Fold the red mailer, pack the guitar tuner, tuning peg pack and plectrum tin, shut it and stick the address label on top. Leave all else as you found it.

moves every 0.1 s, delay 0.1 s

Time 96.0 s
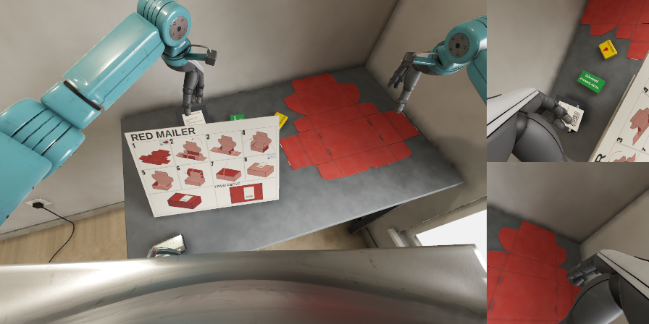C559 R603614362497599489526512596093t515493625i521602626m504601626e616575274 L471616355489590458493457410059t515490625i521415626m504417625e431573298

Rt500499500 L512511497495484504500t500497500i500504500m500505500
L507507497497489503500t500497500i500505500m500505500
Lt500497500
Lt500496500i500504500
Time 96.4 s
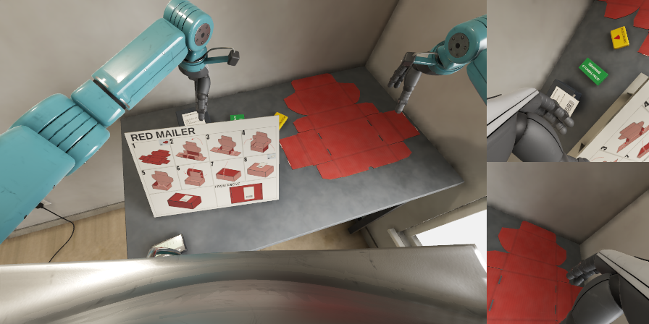C559 R603614362497599489526512596093t515493624i521601626m504601625e615575274 L475619353493587451513452413046t515485625i521423626m504424625e437572299

L500500500t501489498i500508498m500504499
L500502500t500497500i500503500m500502500
L501509496t500498500i500502500
L501516492m500501501
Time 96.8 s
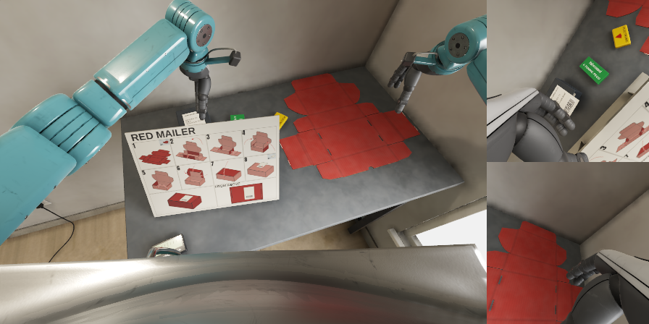C559 R603614362497599489526512596093t515492624i521601626m504601625e616575274 L475620353493587451513452413035t516478624i521428625m504427625e437573298

L501520490499500499500t500498500i500501500m500501500
L502521490t500492498i500505499m500503499
L502521490t500497500i500503500m500504500
L502519490t500495499i500503499m500502499
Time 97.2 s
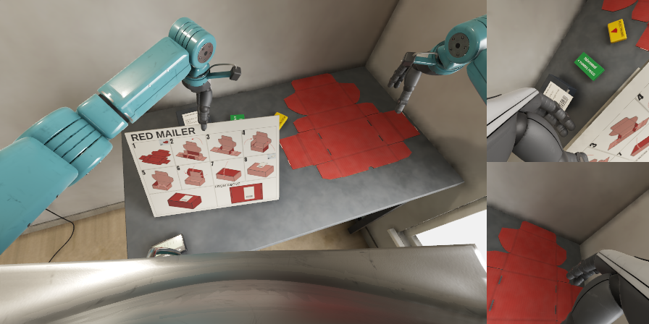C559 R603614362497599489526512596093t515492624i521601626m504601625e616575274 L476628349494586450512451414030t515475624i521431625m504429625e436579295

L501512494t500502501i500500501m500501501
Lt500498500i500501500m500501500
Lt500493499i500505500m500503500
Lt500499500i500501500m500501500
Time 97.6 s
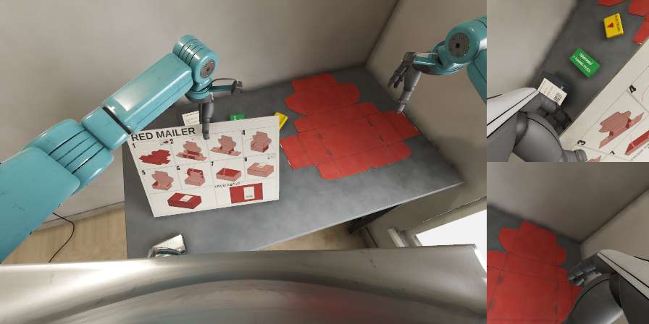C559 R603614362497599489526512596093t515492624i521601626m504601625e616575274 L476632347493586450512451414027t515474624i521432625m504431625e435580294

Lt500494499i500504499m500503499
Lt500500501i501502500m500504500
Lt500499501i501503501
Lt500499501i500502501m500504501
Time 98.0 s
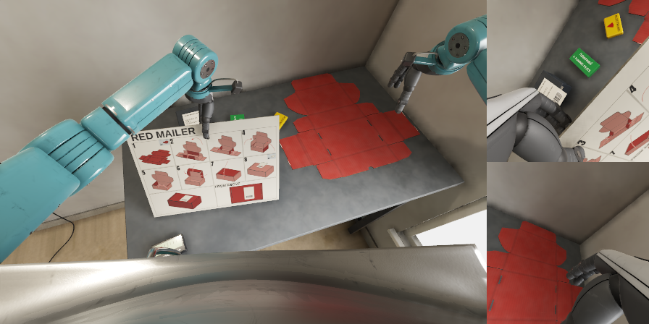C559 R603614362497599489526512596093t515492624i521601626m504601625e616575274 L476632347493586450512451414019t515469624i521436625m504434625e435580294

Lt500497500i500504500m500504500
Lt500496500i500506500m500505500
Lt500496500i500506500m500505500
Lt500496500i500505500m500505500
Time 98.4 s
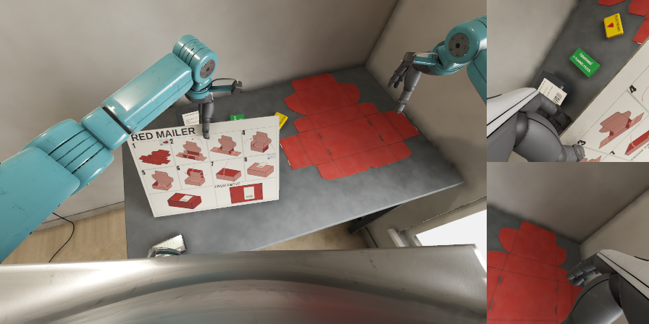C559 R603614362497599489526512596093t515492624i521601626m504601625e616575274 L476632347493586450512451414011t516466624i521441626m504440625e435580294

Lt500496500i500506500m500505500
Lt499496500i500506500m500505500
Lt499496500m500505500
L500499500t500496500i500502499m500505500
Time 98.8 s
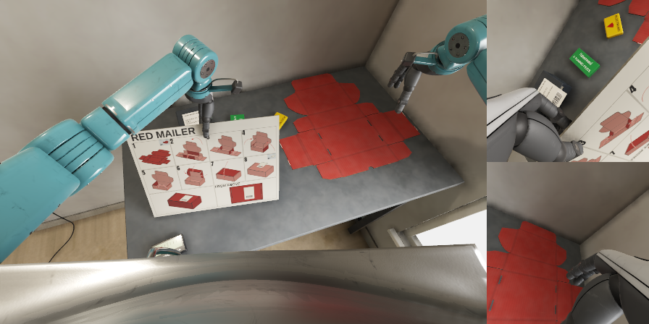C559 R603614362497599489526512596093t515492624i521601626m504601625e616575274 L476632347493586450512451414001t515462625i521446626m504445625e435580294

L500495500t501494498i499506498m500501499
L500489499t502486494i499511495m500503497e497494504
L500485500t502481492i498515494m500505496
L500485501
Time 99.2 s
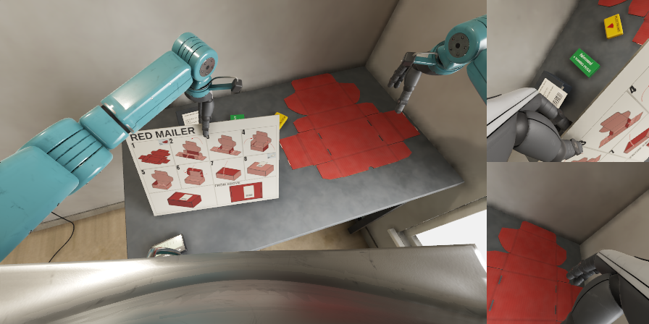C559 R603614362497599489526512596093t515492624i521601626m504601625e616575274 L476630347493586450512451414000t516461624i521448626m504447625e434579295

L500485501t502481493m500505498
L500485500e497492505
Lt503481492e497493504
L500496500
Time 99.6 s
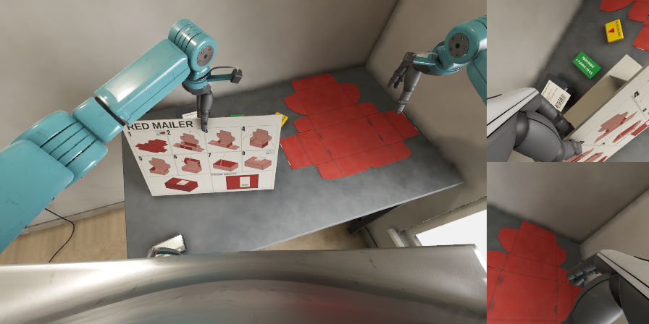C559 R603614362497599489526512596093t515492624i521601626m504601625e616575274 L476624347493587450512451414000t515461624i519448626m504447625e433576296

L500499500
hold
L498499499499501500500
L489497493499506500500e483497499
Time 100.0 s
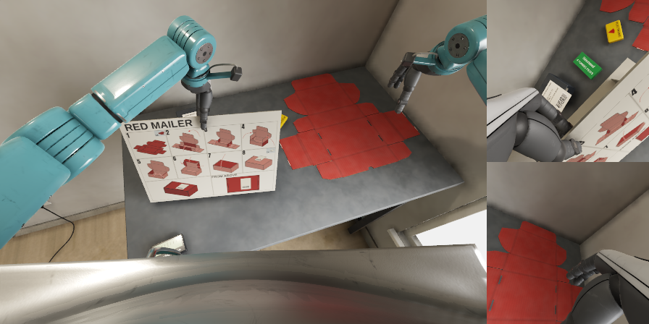C559 R603614362497599489526512596093t515492624i521601626m504601625e616575274 L476624347493586450512451414000t515461624i519448626m504447625e433576296

L479495486500510500500e468497496
L473494482500512500500
L472493482499513500500
L473493483499514501500
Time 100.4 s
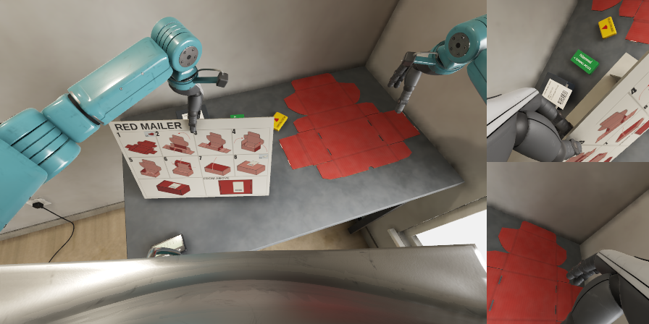C559 R603613362497599489526512596093t515492624i521601626m504601625e616575274 L467621341486586452500451413000t515461624i519448626m504447625e419576293

L473493484499514500500
L472493486500513500500
L471494487500513500500
L471496489499514500500
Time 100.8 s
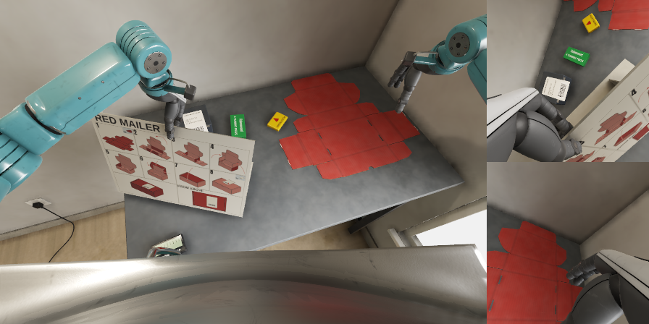C559 R603613362497599489526512596093t515492624i521601626m504601625e616575274 L455619335477587456482451414000t515461624i519448626m504447625e406575288

L471497491499514500500
L473498496499514500500
L474499500499514500500
L476500503500514500500
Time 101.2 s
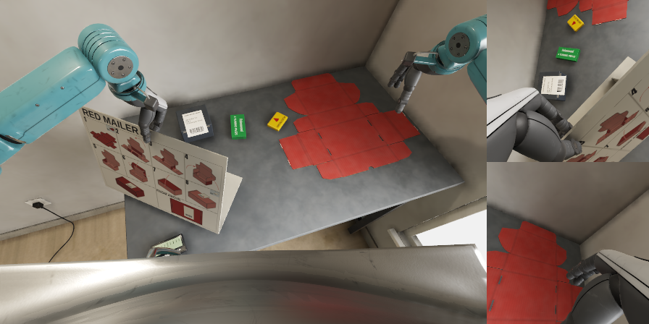C559 R603613362497599489526512596093t515492624i521601626m504601625e616575274 L443618332468586461465451420000t515461624i519448626m504447625e397573282

L476500505500514501500
L478499507500514501500
L479499509500515500500
L479499510500515500500
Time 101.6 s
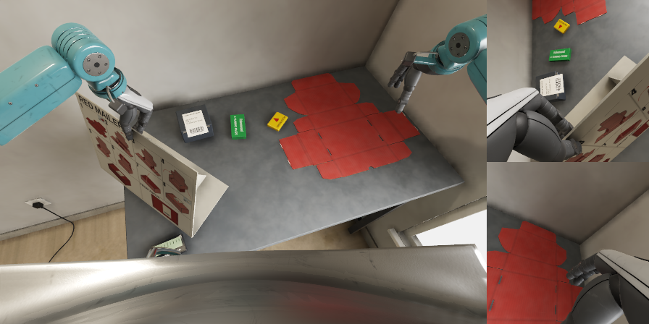C559 R603613362497599489526512596093t515492624i521601626m504601625e616575274 L433618335460586469449451429000t515461624i519448626m504447625e392570280

L480499511500514500500t502481492i501514494
L481499513500514500500
L482499515500514501500
L484501516500514501500i498512495
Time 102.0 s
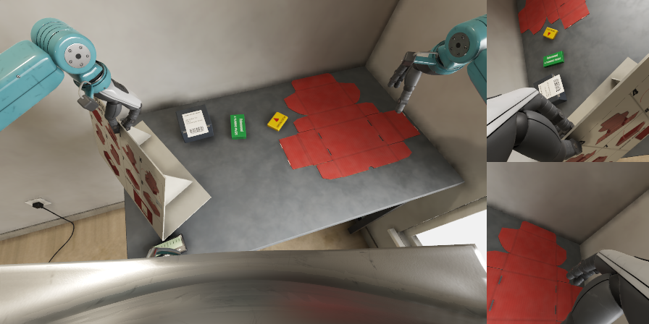C559 R603613362497599489526512596093t515492624i521601626m504601625e616575274 L424618341455586478435451442000t515461624i522449626m504447625e391568280

L485503518500514500500
L486505520500515500500
L487506522500515500500
L488507524500515501500
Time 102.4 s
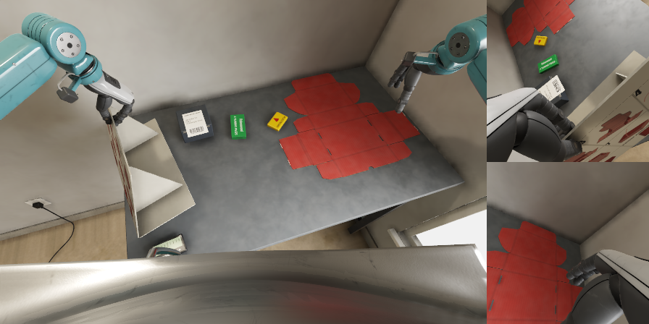C559 R603613362497599489526512596093t515492624i521601626m504601625e616575274 L417620349451586488424451457000t515461624i522449626m504447625e394567283

L489507524500513501500
L493509517500509500500
L498512509501505500500
L502512503
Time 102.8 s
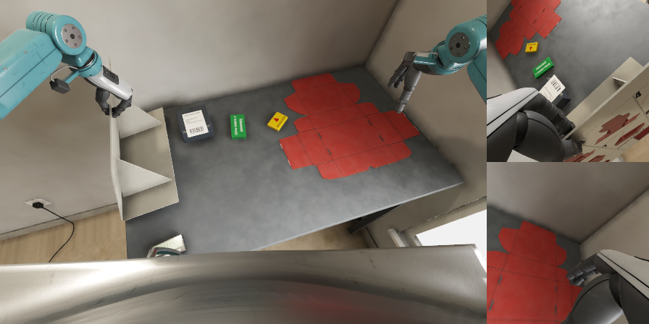C559 R603614361497599489526512596093t515492624i521601626m504601625e616575273 L413624358450586495418451469000t515461624i522449626m504447625e399567287

L506511502
L510509503
L512508505
L511508504
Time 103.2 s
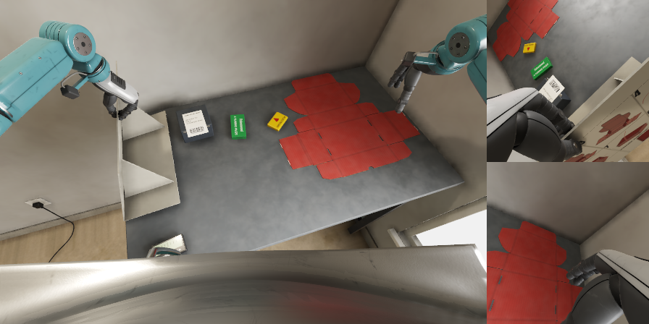C559 R603613362497599489526512596093t515492624i521601626m504601625e616575274 L416628359450586497418451470000t515461624i522449626m504447625e403569289

L511506504
L511506504
L510506504
L507503502
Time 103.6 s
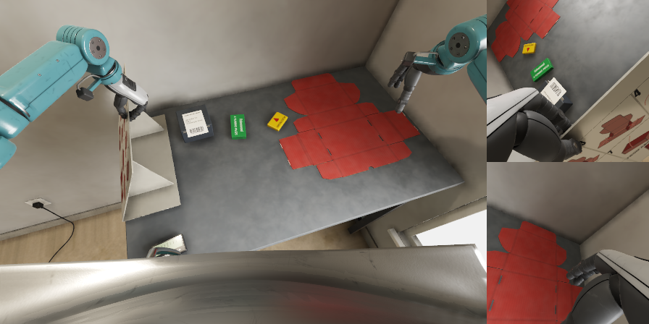C559 R603613362497599489526512596093t515492624i521601626m504601625e616575274 L421631361449586496418451470000t515461624i522449626m504447625e407570291

hold
L500500500
hold
hold
Lt502486495i498510496m500504498
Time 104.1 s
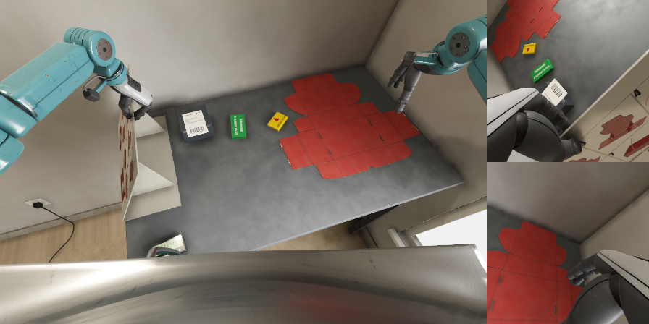C559 R603613362497599489526512596093t515492624i521601626m504601625e616575274 L422632361449586497418451470000t515461624i521448626m504447625e407570291

Lt500495499i499503499m500501500
Lt500501500i500499500m500499500
Lt500501500i501499500m500499500
Lt500502500i501498500m500498500
Lt500502500i500498500m500497500
Lt500506500i500492500m500494500
Lt500511500i500485501m500489500
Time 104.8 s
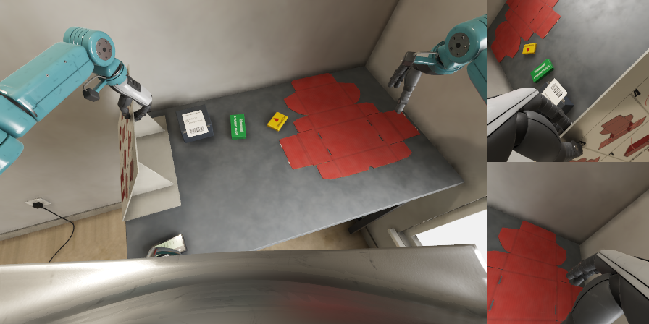C559 R603613362497599489526512596093t515492624i521601626m504601625e616575274 L422632361449586496418451470006t515465624i522444626m504443625e407570291

Lt501511500i500486500m500489500
Lt501507500i499492499
hold
hold
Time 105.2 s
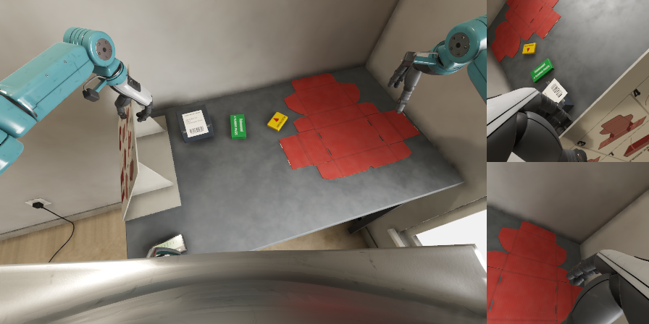C559 R603613362497599489526512596093t515492624i521601626m504601625e616575274 L422632361449586496418451470028t515475624i521432625m504432625e407570291

hold
hold
L508485503t500502500i500497500m500497500
L516472506t500503500
L522469507500496498500t500505500i500496500m500495500
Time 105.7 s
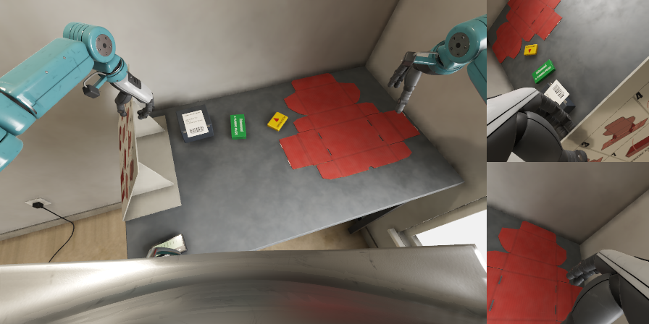C559 R603613362497599489526512596093t515492624i521601626m504601625e616575274 L425626363449586497418451470031t515476624i521430625m504430625e408568293

L525475506500492496500t500503500i500498500m500498500
L526484506500488494500t500504500i500497500m500497500
L525492505501485492500
L524497505501483491500t500503500i500497500m500497500
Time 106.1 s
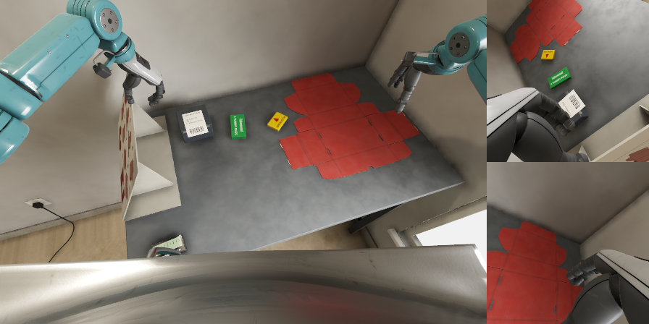C559 R603613362497599489526512596093t515492624i521601626m504601625e616575274 L436619365458590490421458456039t515480624i521426625m504426625e412566295

L524498504501483492500
L525497505501483492500t500503500i500497500m500497500
L525496505501483491500
L525496504501483491500t500503500i500497500m500497500
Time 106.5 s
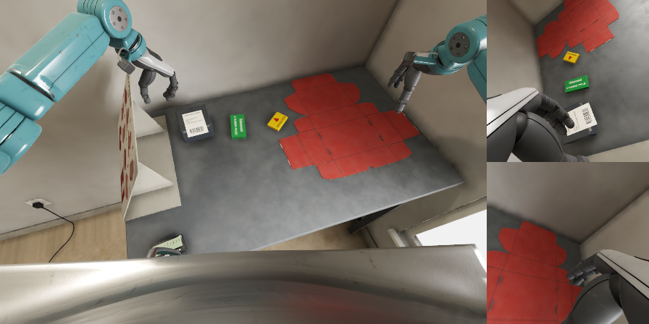C559 R603613362497599489526512596093t515492624i521601626m504601625e616575274 L447618366473595482430468437045t515483624i521423625m504423625e415568296

L525497504501483492500
L524497504501483492500t500503500i500497500m500497500
L524497504501483491500e503504499
L525497504501483491500t500503500i500497500m500498500
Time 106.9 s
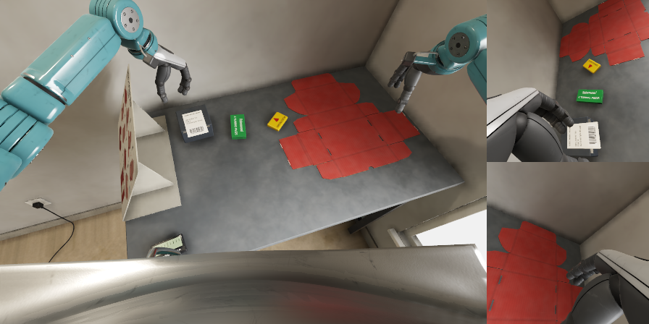C559 R603613362497599489526512596093t515492624i521601626m504601625e616575274 L458616368490597478444477420050t515486624i521421625m504420625e417570296

L524497503501483492500m500498500
L524497503501483492500t500503500i500497500m501497500
L525497503501483491500
L525497504501483491500t500503500i500498500m500497500
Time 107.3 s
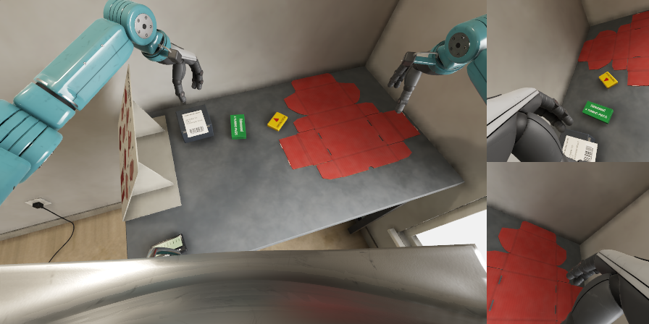C559 R603614362497599489526512596093t515492624i521601626m504601625e616575274 L470615369508597479463483408056t515489624i521418625m504417625e420573296

L524497503501483492500i500498500
L525498503501483492500t500503500i500498500m500498500
L525498503501483491500i500498500m500498500
L525498503501483491500t500503500i500497500m500498500
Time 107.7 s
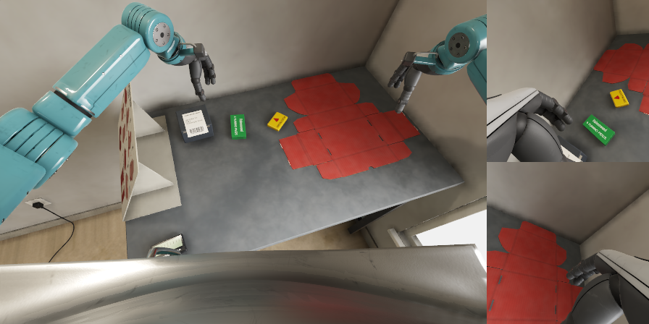C559 R603614362497599489526512596093t515492624i521601626m504601625e616575274 L481614371524596484486487402061t515491624i521415625m504415625e424576295

L525497503501483492500m500498500
L525497502501483492500t501502500i500497500m500497500
L524497502501483492500t501502500
L525497502501483491500t500503500i500498500m500497500
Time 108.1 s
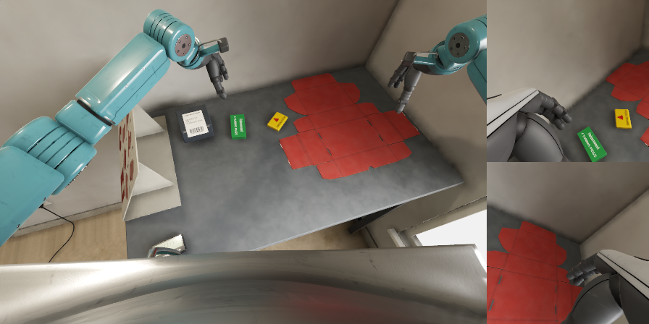C559 R603614362497599489526512596093t515492624i521601626m504601625e616575274 L492613372539592493509489401066t515494624i521412625m504412625e431580294

L525498502501483491500i500498500
L526498503501483492500t500503500i500497500m500498500
L524498502501484493500i500498500
L515499501501490495500m500499500
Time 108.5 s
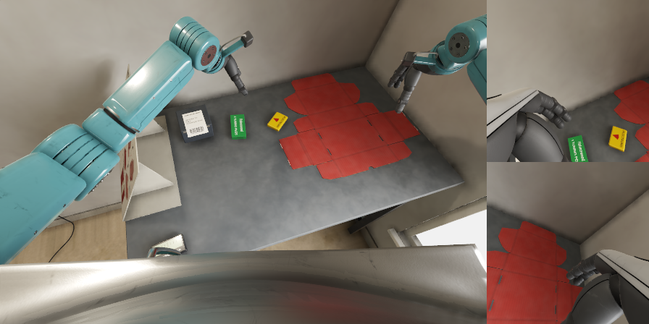C559 R603614362497599489526512596093t515492624i521601626m504601625e616575274 L503611373550587505531488406072t515497624i521410625m504410625e439583293

hold
hold
hold
hold
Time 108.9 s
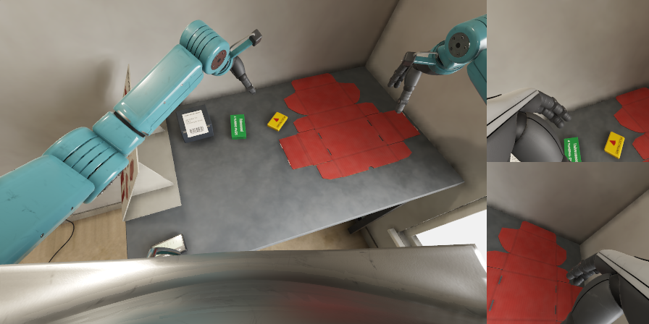C559 R603613362497599489526512596093t515492624i521601626m504601625e616575274 L504611373551586507534487407072t515497624i521410625m504410625e441583293

Re495507500
Re487516501
Re482521502
Re479521503
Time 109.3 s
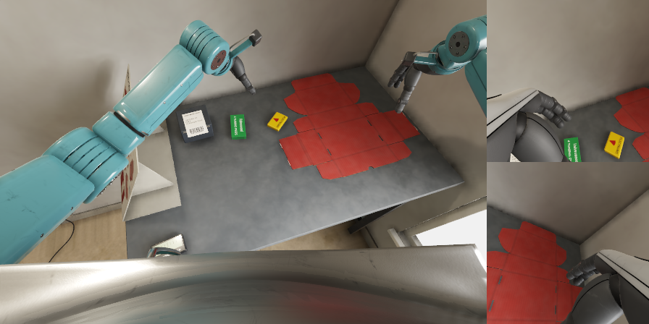C559 R603613362497599489525512596093t515492624i521601626m504601625e611581274 L504611373551586507534488407072t515497624i521410625m504410625e440583293

Re478520504
R500500501e476519505
Re478516505
R500500500
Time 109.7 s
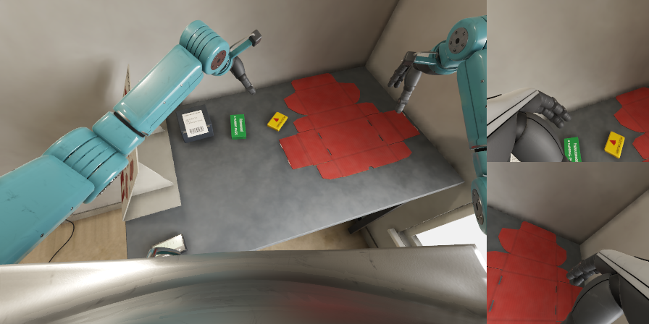C559 R603613362496599489525512596093t515492624i521601626m504601625e602588276 L504611373551586507534488407072t515497624i521410625m504410625e440583293

hold
hold
hold
hold
B500498501
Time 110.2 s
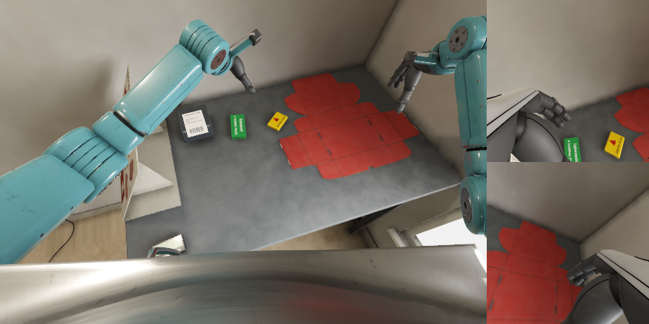C559 R604613362497599489526512596093t515492624i521601626m504601625e601589276 L504611373551586507534488407072t515497624i521410625m504410625e440583293

B499492504
B497482508
B495471512
B493462516
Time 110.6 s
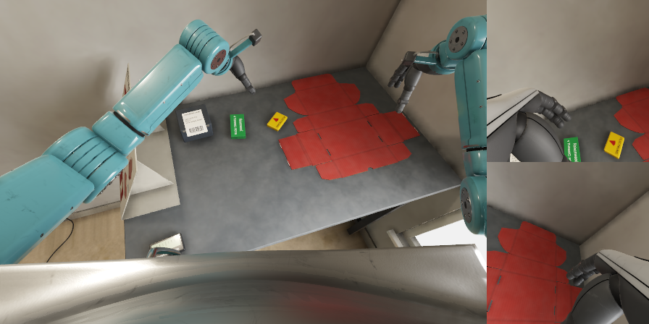C559 R604613362497599489526512596093t515492624i521601626m504601625e604588276 L504611373551585507534487407072t515497624i521410625m504410625e443583292

B492454519
B492448522
B491442525
B490438527
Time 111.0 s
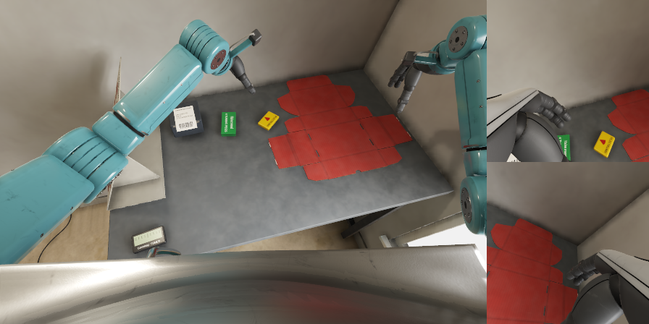C559 R604613362497599489526512596093t515492624i521601626m504601625e605588277 L504611373551586507534488407072t515497624i521410625m504410625e444583292

B490435528
B490434529
B490434528
B490437527
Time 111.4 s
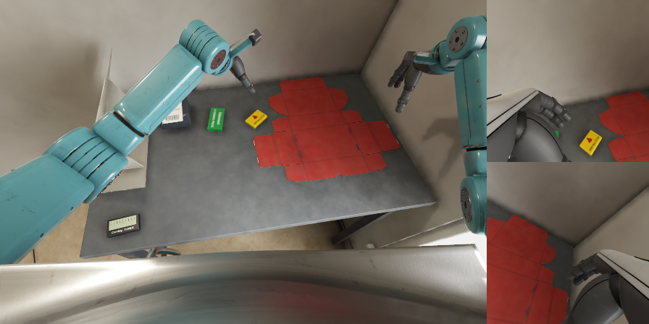C559 R603613362497599489526512596093t515492624i521601626m504601625e604588277 L504611373551586507534488407072t515497624i521410625m504410625e443583292

B491441526
B491446524
B492452521
B493459517
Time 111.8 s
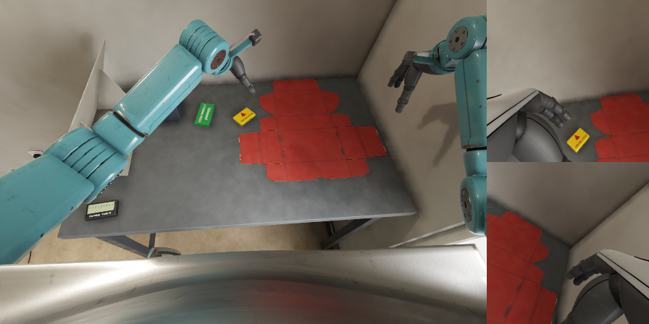C559 R603613362497599489526512596093t515492624i521601626m504601625e603588277 L504611373551586507534488407072t515497624i521410625m504410625e442583292

B495468514
B496477510
B498487506
hold
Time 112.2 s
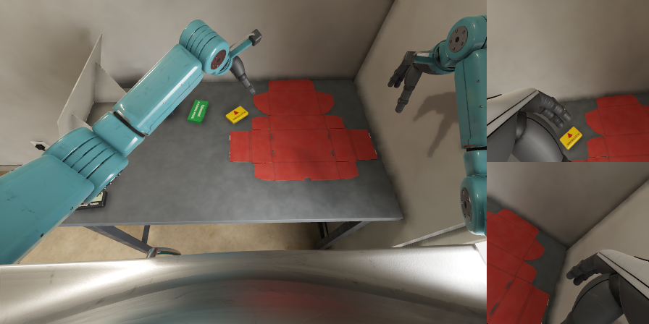C559 R603613362497599489526512596093t515492624i521601626m504601625e601588277 L504611373551586507534488407072t515497624i521410625m504410625e440583292

hold
hold
hold
hold
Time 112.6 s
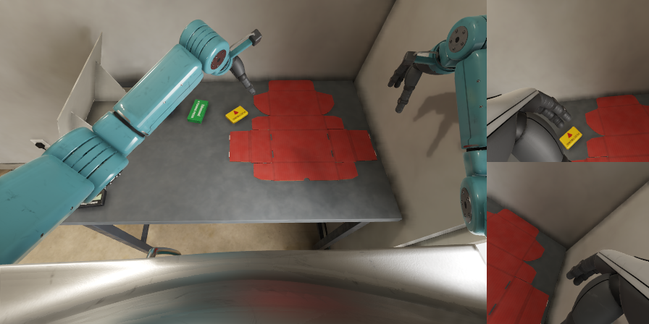C559 R604613362497599489526512596093t515492624i521601626m504601625e602588276 L504611373551586507534487407072t515497624i521410625m504410625e441583293

L501500500
hold
hold
R500501500 L500501500
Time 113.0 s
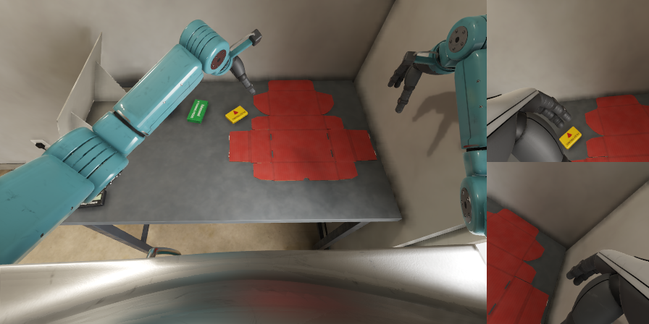C559 R604613362497599489526512596093t515492624i521601626m504601625e601589276 L504611373551586507534488407072t515497624i521410625m504410625e441583293

R500504500e500504500 L500504500e503506498
R500509500e500509500 L500509500e506514497
R500514500e500515501 L500514500e506520497
R500518500e500519501 L500518500e506524497
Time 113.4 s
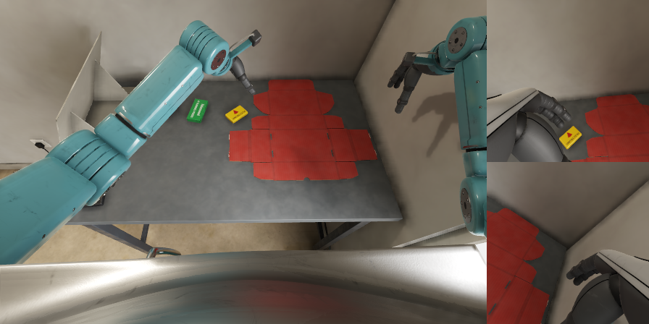C559 R603614362497599489526512596093t515492624i521601626m504601625e601590276 L504612373551586507534487407072t515497624i521410625m504410625e442586292

R500522500e500522500 L501523500e506527497
R500526500e500524499 L500527500e506528496
R500526500e500523499 L500526500e505527497
R500523500e500522500 L500522500e504525498
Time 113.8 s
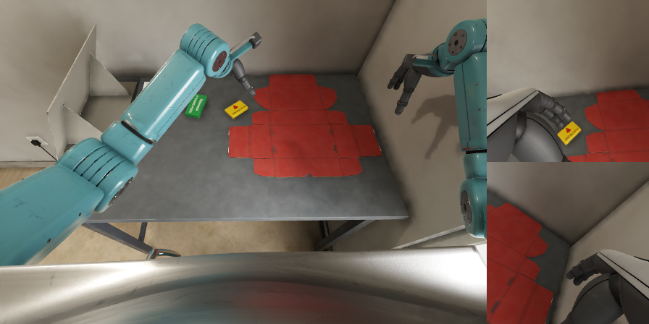C559 R603615361497599489526512596093t515492624i521601626m504601625e601591275 L504613373551586507534487407072t515497624i521410625m504410625e445589289

R500521500e501521501 L500520500e504524499
R500521500e501521501 L500521500e503524499
R500520500e501521501 L500520500e503524500
R500521500e500522501 L500521500e503524500
